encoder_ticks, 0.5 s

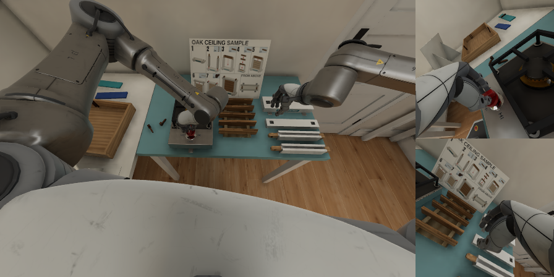R joints 67 71 -68 125 -127 67 -112, 537 -201 213, 0 0 -100, 99 14 0, 26, tips 15 29 134, 26 72 136, 7 72 135, -11 43 71. L joints 84 38 -103 129 87 -99 -152, 443 154 110, 0 0 -100, 15 -99 0, 8, tips 17 -38 134, 25 -63 135, 7 -63 135, -11 -47 60. Torso joints 783. Base. Head 10 62. Camera 119 10 663, 46 8 -88, 18 -98 0
2814,2859,1275,3468,606,2813,778,26,15,29,134,26,72,136,7,72,135,-11,43,71,3002,2477,881,3512,3042,922,316,8,17,-38,134,25,-63,135,7,-63,135,-11,-47,60,783,0,0,2048,2163,2753

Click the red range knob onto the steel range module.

2814,2859,1275,3468,605,2813,778,26,15,29,134,27,72,136,7,73,135,-11,44,71,2979,2467,864,3491,3018,932,318,0,17,-61,125,24,-50,130,7,-53,130,-11,-47,60,783,0,0,2048,2164,2753
